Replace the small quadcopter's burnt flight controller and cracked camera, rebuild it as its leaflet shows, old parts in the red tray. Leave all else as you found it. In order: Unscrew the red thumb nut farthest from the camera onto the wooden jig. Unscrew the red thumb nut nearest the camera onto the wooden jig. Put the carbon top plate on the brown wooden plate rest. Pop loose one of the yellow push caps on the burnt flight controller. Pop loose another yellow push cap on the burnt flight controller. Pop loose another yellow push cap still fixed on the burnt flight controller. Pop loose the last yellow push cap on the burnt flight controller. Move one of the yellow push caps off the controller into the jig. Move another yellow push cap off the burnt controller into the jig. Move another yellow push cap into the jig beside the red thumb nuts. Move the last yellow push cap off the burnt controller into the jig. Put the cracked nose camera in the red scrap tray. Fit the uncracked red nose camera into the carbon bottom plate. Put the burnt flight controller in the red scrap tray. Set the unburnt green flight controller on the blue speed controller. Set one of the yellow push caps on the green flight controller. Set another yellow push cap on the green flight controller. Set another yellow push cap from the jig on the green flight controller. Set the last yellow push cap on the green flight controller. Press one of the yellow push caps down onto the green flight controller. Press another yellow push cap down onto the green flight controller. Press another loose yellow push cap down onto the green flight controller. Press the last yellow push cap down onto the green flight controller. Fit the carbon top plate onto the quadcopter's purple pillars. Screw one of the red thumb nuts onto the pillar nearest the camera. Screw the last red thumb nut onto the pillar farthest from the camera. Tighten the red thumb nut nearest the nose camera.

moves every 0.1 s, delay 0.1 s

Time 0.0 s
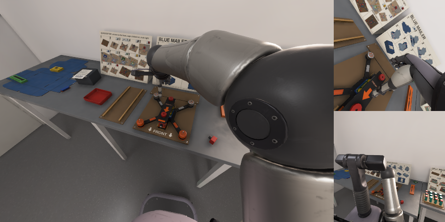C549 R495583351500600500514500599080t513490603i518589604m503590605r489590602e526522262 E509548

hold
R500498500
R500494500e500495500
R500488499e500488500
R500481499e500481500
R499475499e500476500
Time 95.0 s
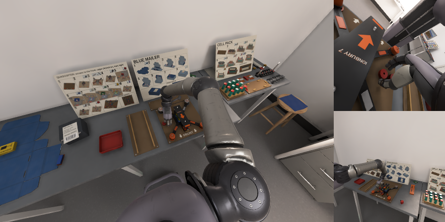C556 R504664337500600500505500400035t512515604i520563605m506563606r492534555e534574316 E478555

R507453500500513500500t500488500i500513500m499512499
R514455502500526500500m500512500
R524467504500543500500
R531481506500556500500
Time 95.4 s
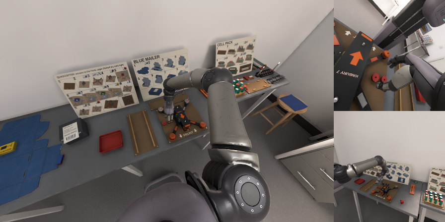C556 R506651338500600500490500401057t512505604i520575605m505574605r492534555e541564315 E478555

R535492507500562500500
R535497508500563500500
R531498507499557500500
R527499505499550500500
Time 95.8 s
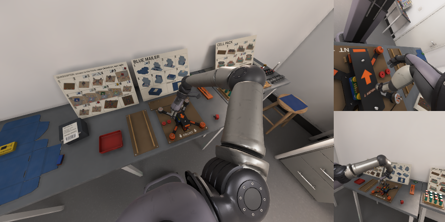C556 R517648340500600501432501427060t512503604i520576605m506576605r492534555e559559310 E478555

R520502503500538500500
R514505502500526500500
R508505501500515500500
hold
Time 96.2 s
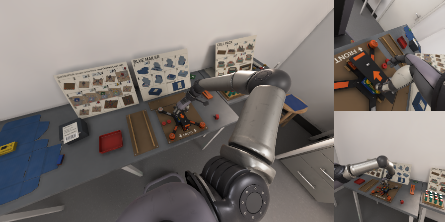C556 R523649342500600500409500460060t512503604i520576605m506576605r492534555e570558304 E478555

hold
hold
hold
R499507499t500501500i500499500m500499500
R499515500501500501500
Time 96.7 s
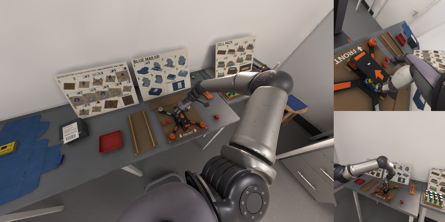C556 R524649342500600500407500463060t512503604i520576605m506576605r492534555e572559304 E478555

R499519500
R499517500
R500512499
R499506499t500505500i500495500m500496500
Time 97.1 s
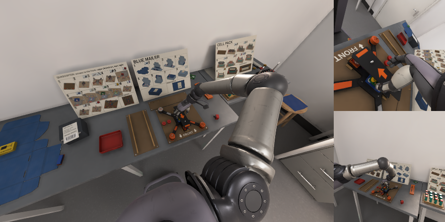C556 R524654342500600500407500463058t512504604i520575605m506575605r492534555e571562305 E478555

Rt500506500i500494500m500495500
Ri500494500m500495500
Rt500505500i500494500m500495500
Rt501500500i500495500m500495500
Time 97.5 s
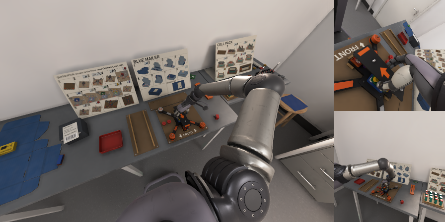C556 R524656342499600500407500463049t512508604i520569605m505571605r492534555e571563305 E478555

Ri500495500m500495500
Ri500501500m500495500
Rt500501500m500495500
Rt500506500i500498500m500499499
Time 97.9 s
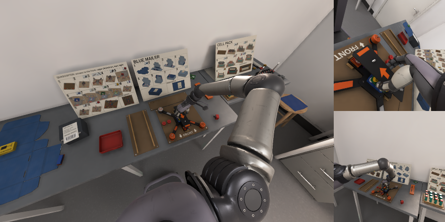C556 R524656342499600500407500463046t513507604i520566605m506565606r492534555e571563305 E478555

Rt500509500i500496500m500498499r500500498
Ri500496500
Ri500496500m500496499r500500497
hold
Rr500500498
Rr500500498
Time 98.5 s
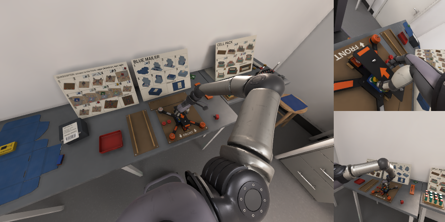C556 R524656342499600500407500463044t513509605i520565605m506566605r492534552e571563305 E478555

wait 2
R500496499r500501499
R500494499
R500491499
R499490499
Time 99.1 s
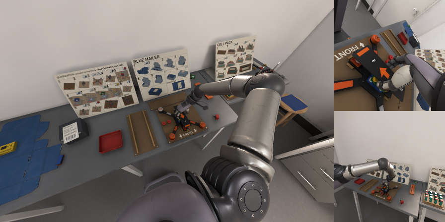C556 R524655342499600500407500463044t513509605i520565606m506566605r492535550e571562305 E478555

R499488499
R499486499
R500488499
hold
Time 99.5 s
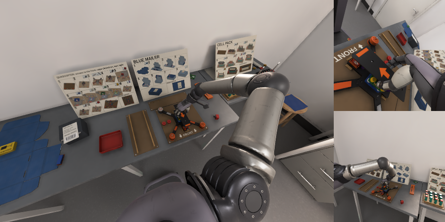C556 R524652342499600500407500463044t513509605i520565606m506566605r492535550e572561304 E478555

hold
hold
hold
R493495497500496499500
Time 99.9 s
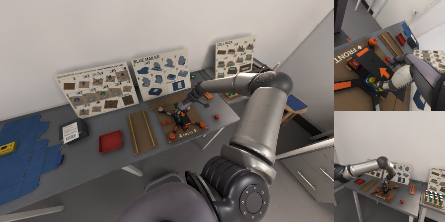C556 R524650342499600500407500463044t513509605i520565606m506566605r492535550e572560304 E478555

R486491493500490499500
R472491487500480499500
R459494481500471499500
R447497475499462499500
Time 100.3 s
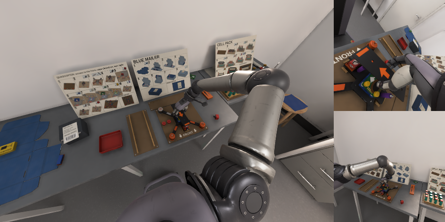C556 R519648340500600500412500452044t513509605i520565606m506566605r492535550e570558305 E478555

R438499470499455498500
R433500468499451498500
R431501466500449498500
R430501465500449499500
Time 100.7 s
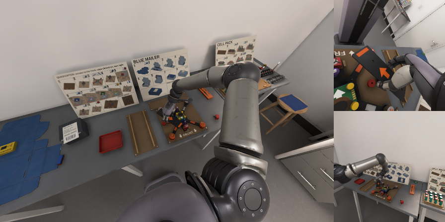C556 R501648331502600500444502417044t513509605i520565606m506566605r492535550e554557311 E478555

R430501465500449499500t502507500r500500499
R430501465500449499500
R431503466501450499500
R438516469501455499500
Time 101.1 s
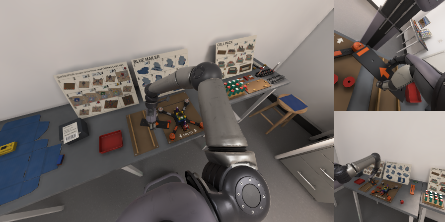C556 R480649321503600502495502400044t514508605i520565606m506565605r492535549e530560314 E478555

R449531473501463499500
R466543481501475499500t499508499
R482546489
R493540495
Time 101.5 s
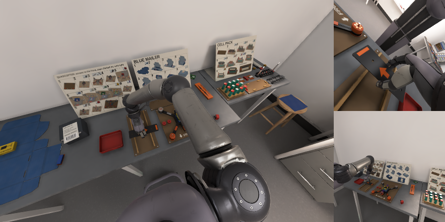C556 R465658314503600504533503406044t514509605i520565606m506565605r492535549e508568311 E478555

R498530498t500505500i499497500m500498500
R500518499t500502500i500499500m500499500
R500509499t500499500i500501500m500501500
Rt501498500i500502500m500502500
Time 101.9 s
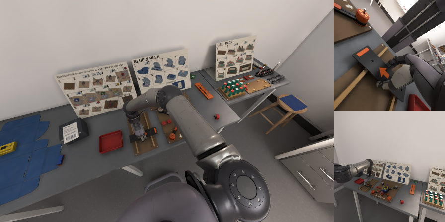C556 R464667313503600504536503407045t513508604i520566606m506566605r492535549e504577309 E478555

Rt501497500i500504500m500503500
Rt500496500i500505500m500504500
Ri500507500m500506500r500499503
Rt499499500i500505500r500499505
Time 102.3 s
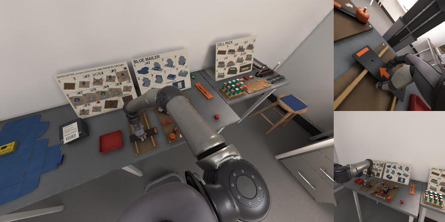C556 R464668313503600505536503407053t514504604i520571606m506570605r492535549e503578309 E478555

hold
Rr500500503
Rr500500502
hold
Rr500500501
hold
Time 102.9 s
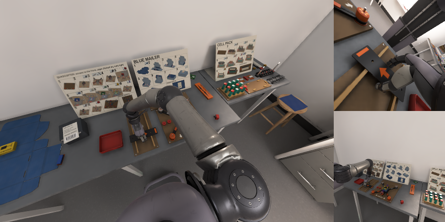C556 R464668313503600505536503407057t513504604i520574606m506573605r492534555e503578309 E478555

hold
R500492500499500501500
R500483500498500502500
R500475500497500503500
R500472500496500503500
R500479499
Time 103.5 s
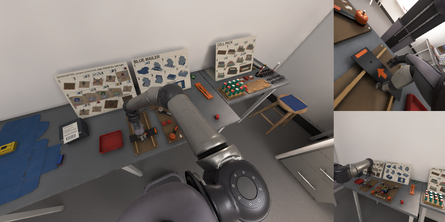C556 R464664313501600503535502407057t513504604i520574606m506573605r492534555e505575310 E478555

R500487499
hold
hold
hold
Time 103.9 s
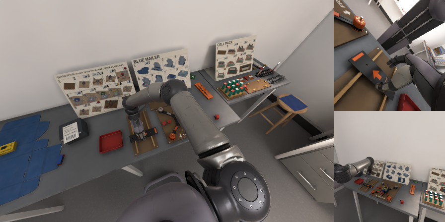C556 R464659313500600500536500407057t513504604i520574606m506573605r492534555e507572310 E478555

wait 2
Rt500497500i498504500m499490497
Rt500492500i496510500m498474485
Rt500488499i494512498m499468470
Rt500489499i495509498m501475466
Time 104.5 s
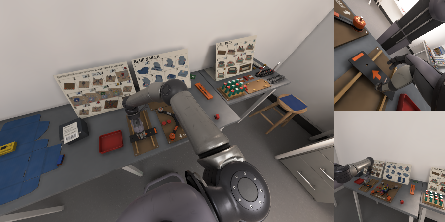C556 R464659313500600500536500407057t513501605i518580606m504561600r492534555e507572310 E478555

Rm501489476
hold
Rm500499495
Rm500500496
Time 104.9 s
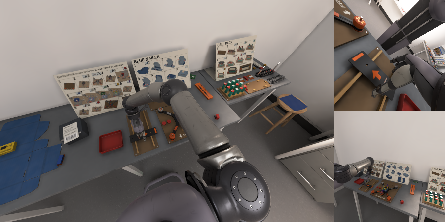C556 R464659313500600500536500407060t513490603i513589604m505537566r492534555e507572310 E478555

R500494499t500509500i499492501
R500486499t500513496i499489497
R505476501500502500500t500514490i500488492
R513469505500505500500t500512487i500488487
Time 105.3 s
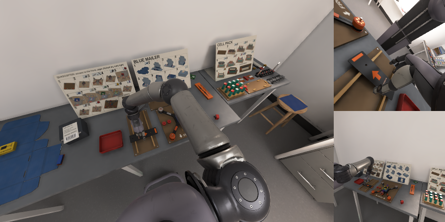C556 R464658313500600500536500407047t513498603i512580605m505537562r492534555e507571310 E478555

R528471512500511500500t501511490i501490490
R546480519500518500500t501511495i501490495
R560490525500524500500t501510499i501490499
R570496529500528500500i500495500
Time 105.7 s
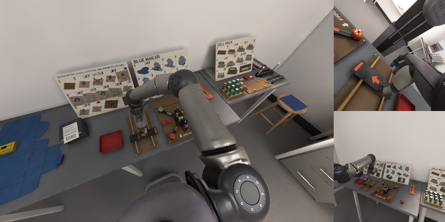C556 R471649317500600501527501404025t514514591i513566592m505537562r492534555e516563313 E478555

R574498531500529500500t499501499i500498499m500500499r500500499
R575499531499530500500t499497500i500497500m500500501r500500501
R574499531499530500500t500499500i501495500m500500501
R573500530500529499500t501503500r500500501
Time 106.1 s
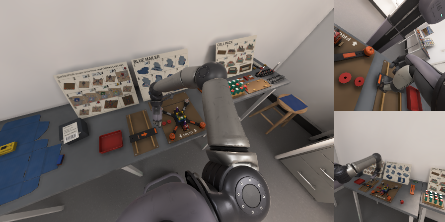C556 R493648326499600501497501400017t513518590i514560591m505537562r492534555e536560314 E478555

R565504527500526499500t501504500
R555511522500522499500t501505500i500499500
R539518515500516499500t500500499i500499500r500500499
R523523509t500502499i500496499m500500498r500500498
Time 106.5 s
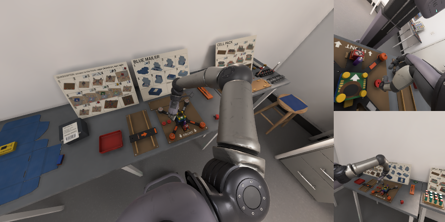C556 R513650336500600500468500405012t514521591i515556592m505536563r492534556e553561313 E478555

R511521504t500499500i500499500m500500499r500500499
R504514501500502500500t500502500i500498499m500500499r500500499
Ri500502500m500500501r500500501
Rt500501500
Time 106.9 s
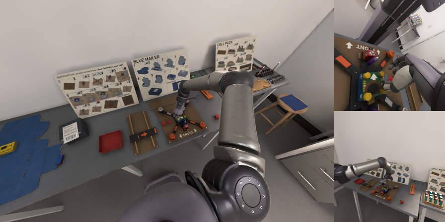C556 R520656338500600500460500408010t514522590i515554591m505536561r492534555e555565313 E478555

hold
R499500499
hold
R499502499
R499507498
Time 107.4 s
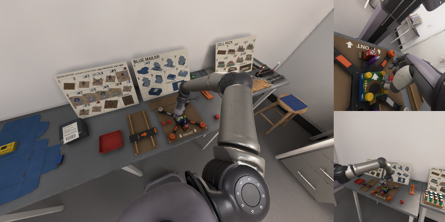C556 R520657338500600500460500408010t514523590i515556591m505536562r492534555e555566313 E478555

R500511498
R500514498
R500513499501499500500
R499510499
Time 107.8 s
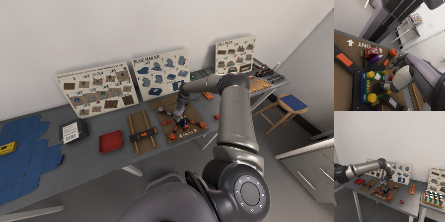C556 R520660338500600500460500409010t514523590i515556591m505536562r492534555e554567313 E478555

R499506499t500505500i500496500
R499503499
Ri500495500
Rt500497500i500495500
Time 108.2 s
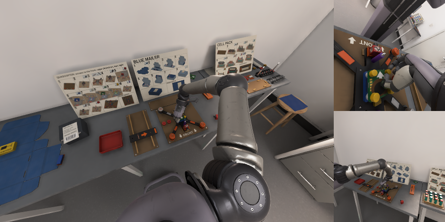C556 R520662338500600501460501408005t514526590i515552591m505536562r492534555e554569314 E478555

Rt500497500i500499500
Rt501504498i501495497m500500499r500500499
Rt501507498i501494496m500500497r500500497
Rt501507498
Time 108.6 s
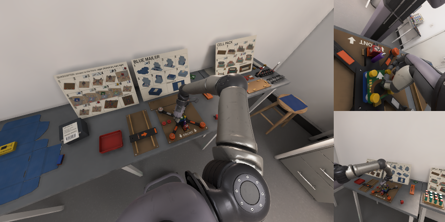C556 R520663338500600501460501408004t514526589i515550591m505536562r492534555e554569314 E478555

R500500499498500500500t501507498i502492496m500500497r500500498
R500500499494500502500t501508498m500500497r500500498
R500500500491500503500i502491496
R501500500489500505500t501509497i501490495m500500498r500501498
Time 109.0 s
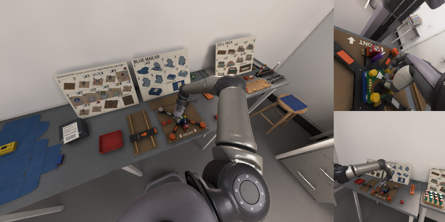C556 R519662338499600498460497408003t515527589i516550591m505536558r492534552e553570314 E478555

R501500500489500505500t501510497i501488494m500501498
R500499499490500505500i502487492r500501498
R500499500492500504500t502510496i503487492
Rt502510496i503486491
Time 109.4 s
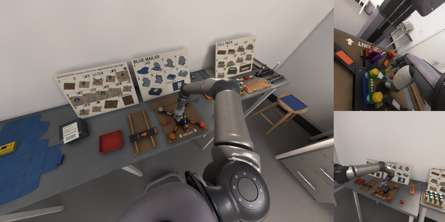C556 R519662338494599486461485409001t514529588i515549592m505537555r492535550e551575315 E478555

R500500499t502511496i503485491m500500499
Rt503512495r500500499
R501500498499500500500
Rt503514494i503486491m500500499
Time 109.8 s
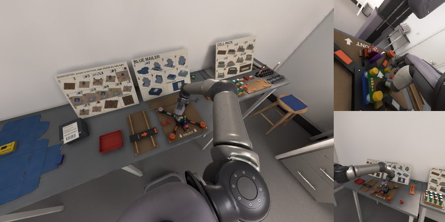C556 R519662338492598484461482410000t514530589i516547591m505537555r492535549e551577315 E478555

Rt503514493i503485490r500501499
hold
R500499499500500500500t504515492i504484489m500500499
hold
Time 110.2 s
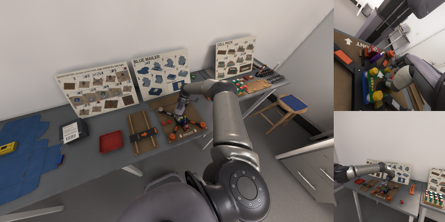C556 R519662338492598483461481410000t514531589i516546591m505537554r492536548e551577315 E478555

hold
hold
Rt503513493i503486490
Rt501506497i501493496
